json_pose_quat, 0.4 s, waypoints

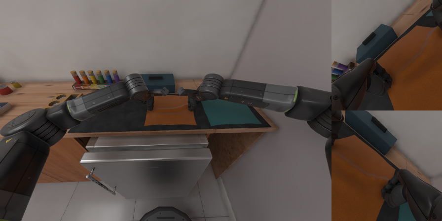R 590 -136 18, 2 0 -100, 100 8 2, 0, tips 15 36 123, 22 43 123, 6 42 122, -10 40 59, -21 40 53. L 591 80 18, 2 0 -100, -100 8 -2, 0, tips 16 -37 122, 22 -45 124, 5 -41 121, -10 -40 60, -21 -39 54. Base. Head 0 36. Camera 146 0 415, 73 0 -68, 0 -100 0
{"right": {"position": [0.590, -0.136, 0.018], "rotation": [0.005, 0.679, 0.734, 0.007], "gripper": 0.000, "thumb": [0.015, 0.036, 0.123], "index": [0.022, 0.043, 0.123], "middle": [0.006, 0.042, 0.122], "ring": [-0.010, 0.040, 0.059], "little": [-0.021, 0.040, 0.053]}, "left": {"position": [0.591, 0.080, 0.018], "rotation": [0.007, -0.678, 0.735, -0.006], "gripper": 0.000, "thumb": [0.016, -0.037, 0.122], "index": [0.022, -0.045, 0.124], "middle": [0.005, -0.041, 0.121], "ring": [-0.010, -0.040, 0.060], "little": [-0.021, -0.039, 0.054]}, "base": [0.000, 0.000, 0.000], "head": [-0.001, 0.620]}

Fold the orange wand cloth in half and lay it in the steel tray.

{"right": {"position": [0.591, -0.136, 0.016], "rotation": [0.014, 0.679, 0.734, 0.017], "gripper": 0.065, "thumb": [0.015, 0.005, 0.123], "index": [0.023, 0.088, 0.123], "middle": [0.006, 0.085, 0.125], "ring": [-0.010, 0.039, 0.063], "little": [-0.021, 0.039, 0.060]}, "left": {"position": [0.592, 0.080, 0.017], "rotation": [0.019, -0.677, 0.736, -0.017], "gripper": 0.059, "thumb": [0.015, -0.011, 0.125], "index": [0.023, -0.087, 0.124], "middle": [0.006, -0.084, 0.125], "ring": [-0.010, -0.040, 0.064], "little": [-0.021, -0.039, 0.059]}, "head": [0.001, 0.620]}
